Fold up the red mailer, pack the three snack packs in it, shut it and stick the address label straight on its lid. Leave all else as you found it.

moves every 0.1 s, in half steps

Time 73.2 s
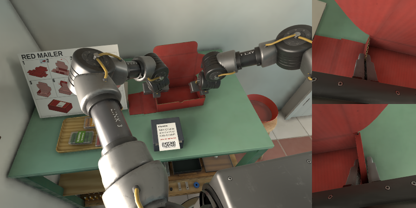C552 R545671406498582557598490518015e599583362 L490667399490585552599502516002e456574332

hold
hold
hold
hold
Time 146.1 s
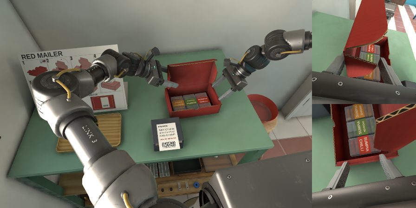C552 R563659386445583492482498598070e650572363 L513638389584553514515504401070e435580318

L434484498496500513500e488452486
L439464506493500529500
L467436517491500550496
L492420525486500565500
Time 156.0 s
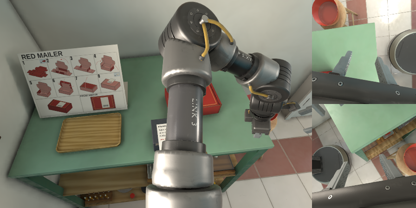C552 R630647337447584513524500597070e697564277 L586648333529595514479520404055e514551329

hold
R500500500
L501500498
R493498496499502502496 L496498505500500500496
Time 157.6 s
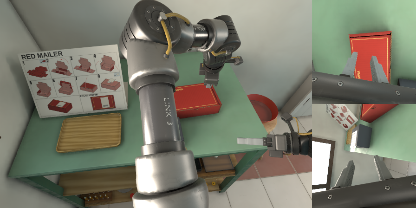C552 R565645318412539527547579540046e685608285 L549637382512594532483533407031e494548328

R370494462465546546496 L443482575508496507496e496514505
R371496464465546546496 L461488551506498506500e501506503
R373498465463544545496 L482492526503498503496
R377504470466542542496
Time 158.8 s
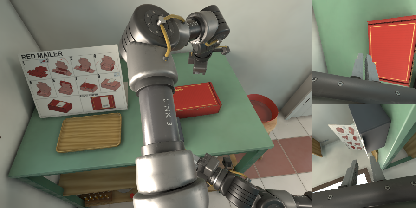C552 R514653311423512562502599483028e631657269 L539633396506593537484538409006e493550328

L500500500500500500497
hold
R497500501
R486506510
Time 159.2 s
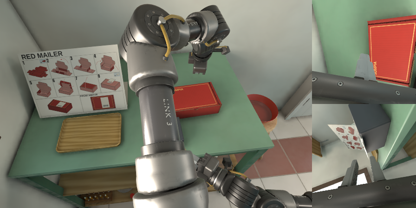C552 R514653311423512562502599483028e631657269 L539633396506593537484538409000e494550328

R474512523
R465514533
R462512536
R468506528
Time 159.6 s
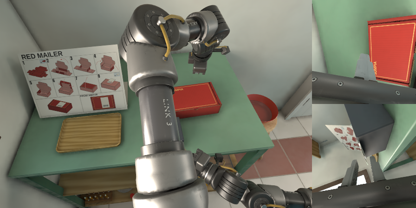C552 R507655317423512562502599483028e625655270 L539633397506593537484538409000e494550328

R480504517500500500496
hold
R499500502500500500496
R501498498500500500496
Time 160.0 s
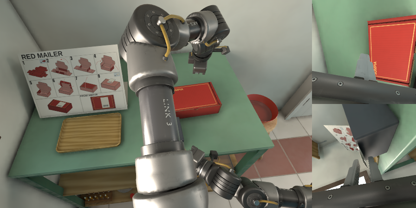C552 R505656319423512562502599483021e622655271 L539633396506593537484538409000e494550328

R500500500500500500496
R500500500500500500496
R500500500500500500496
R501498498500500500496
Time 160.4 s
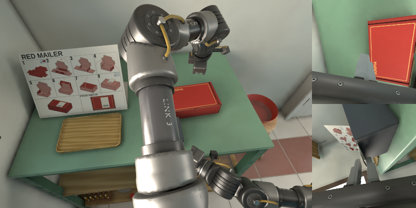C552 R505656320423512562502599483013e622655271 L539633397506593537484538409000e494550328

R500500500500500500496
R500500500
R500500500500500500497
hold
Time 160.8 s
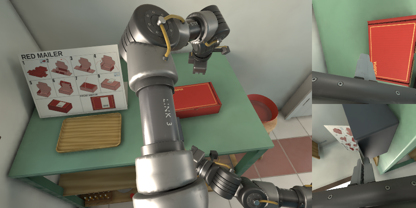C552 R505656320423512562501599483002e622655271 L539633397506593537484538409000e494550328

R501500498498500499497
hold
R501504498
R501492498
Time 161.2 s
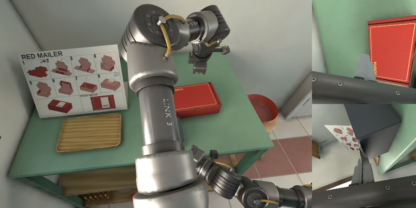C552 R505655320423512562501599483000e622654271 L539633397506593537484538409000e494550329

R503476497
R506450495500500500500
R509434497e507478523
R517432507e514472529
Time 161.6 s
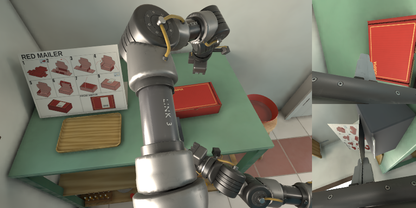C552 R506647319423512562502598483000e623652274 L539633396506593537484538409000e494550328

R528442525
R544462547
R556476568500498500500
R568484584
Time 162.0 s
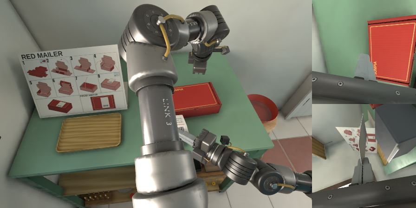C552 R512638325423512562502598483000e631647280 L539633396506593537484538409000e494550328

R574492592500496500500
R577498595
R577498597500496500500e563456528
R575498596e552454527
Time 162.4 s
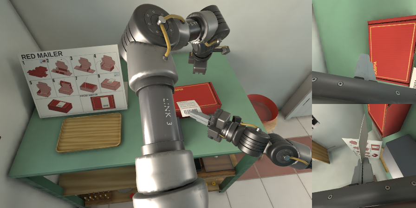C552 R528637346421512560502598483000e644639285 L539633397506593537484538409000e494550328

R578496600500498500500
R575500596500498500500
R564504589500498500500
R537516568500498500500
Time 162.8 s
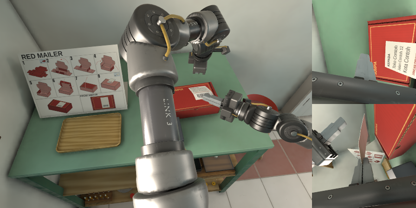C552 R541637363420512559502599483000e651631289 L539633397506593537484538409000e494550328

R509526545
R493522521
hold
hold
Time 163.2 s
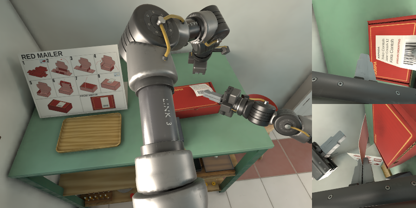C552 R543641371420512559502599483000e648631290 L539634397506593537484538409000e494550328

hold
hold
hold
hold
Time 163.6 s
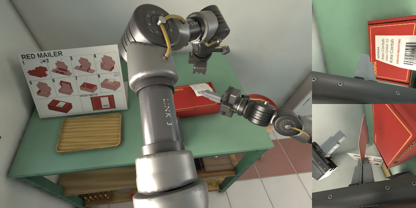C552 R543641371420512559502599483000e648631290 L539633397506593537484538409000e494550328

R500498500
hold
hold
hold
R492522504 L500518500
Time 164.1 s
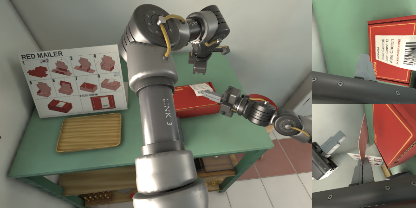C552 R543641371420512559502599483000e648631290 L539633396506593537484538409000e494550328

R489546509 L500542500
R489562507 L499576502
R496558505 L498594506e498570520
R499544502 L501584504e497570518
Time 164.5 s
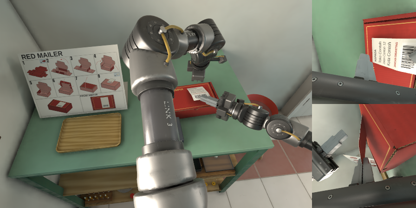C552 R542651373420512559502599483000e643634289 L539646397506593537484537409000e494559331

R500530500 L501560503e501546511
R501512498 L502536501e503524505
L501526498
L501520498
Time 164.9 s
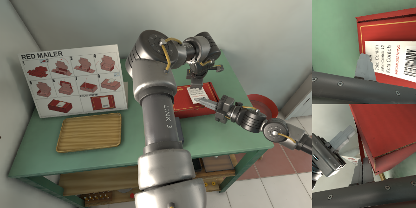C552 R542654373420512559502599483000e642636288 L539656397506593537484537409000e494566333

L500516500
R500496500
R500492500500500500512
R501492498
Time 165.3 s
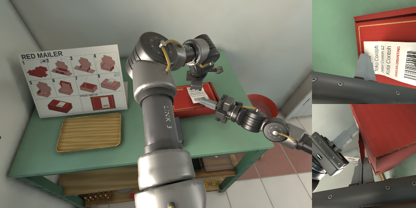C552 R542654373420512559502598483000e642636288 L539657397507593537484538409000e494567333

hold
hold
hold
R508498494
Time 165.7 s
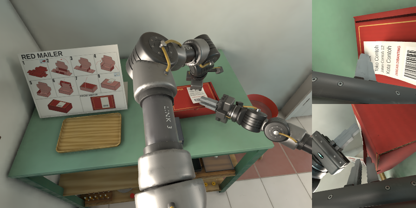C552 R542653372420512559502599483012e642635288 L539657397506593537484538409000e494567333

R521494488
R540490479
R556486475
R578482484 L500494494496500501500
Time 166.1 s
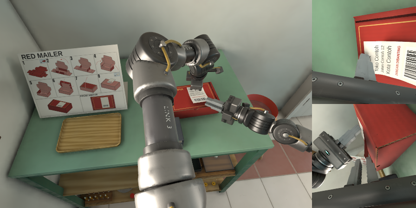C552 R549652369420512559502598483012e651636286 L539657397507593537484538409000e494567333

R597478497 L502486482491500501500
R611474507e590472486 L508488454480500504500
R616472511 L511498432471500506500
R613472512 L510514442475500505500
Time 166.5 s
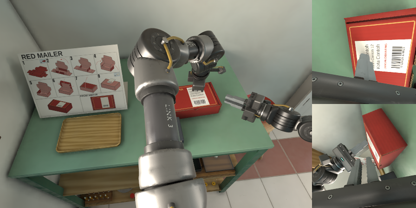C552 R570647369420512559503598483012e669632283 L540656389505597526483526405000e496565333

R605476512 L503524471487500502500
R581482508 L499520491
R555488506500500500538 L499506497
R526492504 L499496491496500501500
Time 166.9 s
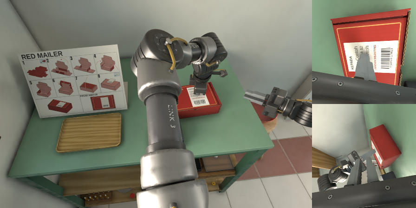C552 R587643371420512559502599483012e680628279 L541658386504598521483521404000e497566333

L500484479493500502500
L506486454
L511494432
L508514442
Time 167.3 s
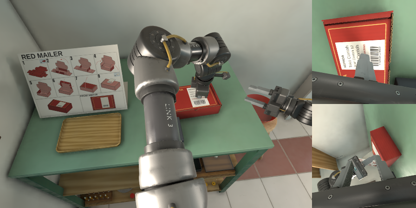C552 R588642371420512559502598483050e680628279 L542657378503598518483518403000e494563332

L504522472498500499500
L502520494
L500506500
L496488499
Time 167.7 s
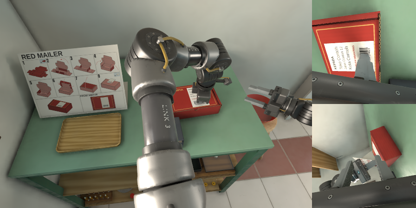C552 R588642371420512559502599483050e680627279 L542659374503598517483517403000e493564332

L489468496500500500540
R500500500 L461446492500500500540
L431438485500500500540
L407438477500500500540
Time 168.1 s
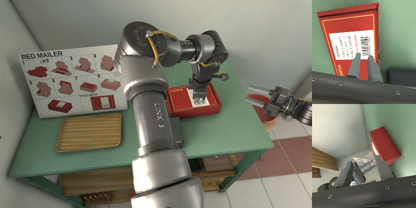C552 R588643371420512559502598483050e680628279 L537652373503598517483517403016e486558330

L397444474500500500536
L394450476
L401452476e414472452
L426462481e435476459
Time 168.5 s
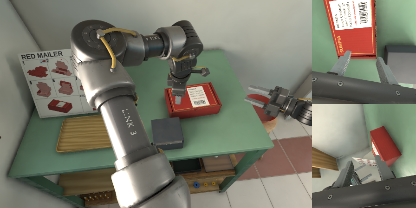C552 R588643371420512559502599483050e680628279 L517641368503598518483518403060e466553321

L449474488
L476490495
L492496500
L500500500
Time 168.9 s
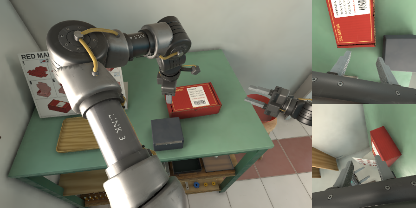C552 R588643371420512559502599483050e680628279 L508636366503598517483518403060e461551317

hold
hold
hold
hold
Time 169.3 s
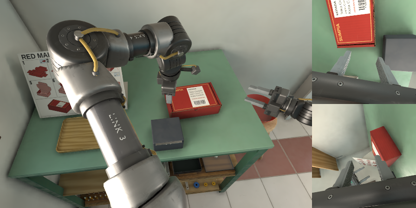C552 R588643371420512559502599483050e680628279 L508636366503598517483517403060e461551317

hold
hold
hold
hold
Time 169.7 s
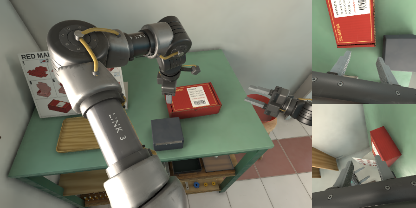C552 R588643371420512559502599483050e680628279 L508636366503598517483517403060e461551317

hold
hold
hold
hold
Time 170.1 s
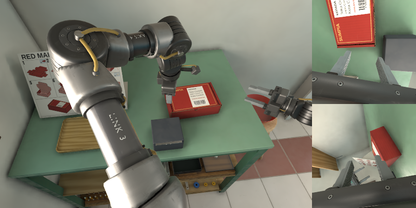C552 R588643371420512559502599483050e680628279 L508636366503598517483517403060e461551317

done
